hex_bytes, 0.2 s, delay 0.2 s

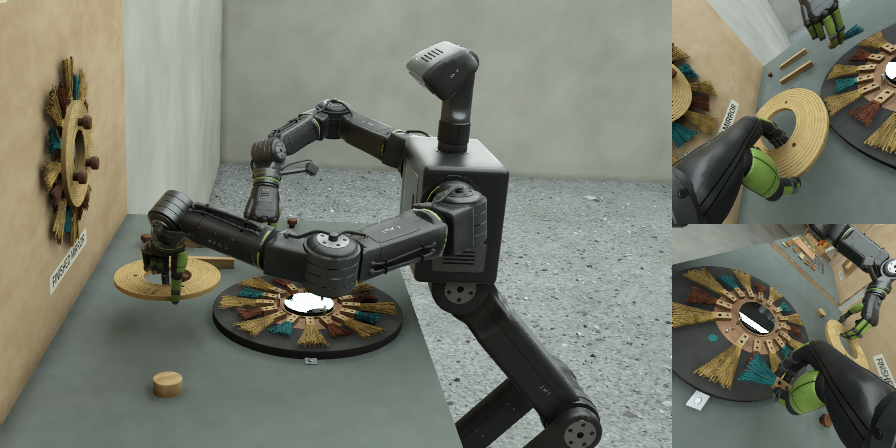R -114 650 1787, -1 100 0, 0 0 -100, 11, tips 15 34 124, 24 60 125, 6 60 125, -10 43 56, -22 41 51. L -274 633 1486, -1 100 6, 31 7 -95, 50, tips 15 -14 124, 23 -79 125, 6 -79 125, -10 -43 56, -22 -42 51. Base. Camera 1580, 2 31 95, 100 -6 0

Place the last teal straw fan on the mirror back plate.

92191A8087FD7FE4ACFFF800800800800800800800800800800800800800800800800800800800800800A34800800800800800800800800800800800800800800800800800800
